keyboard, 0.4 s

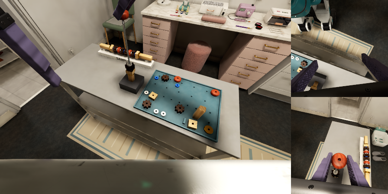R -81 135 443, -63 74 23, 34 0 94, 42. L -269 173 159, 0 100 0, -99 0 -10, 128. Camera 1258, 0 82 57, 100 0 0

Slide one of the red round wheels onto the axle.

R> a1 f8 w1 x10
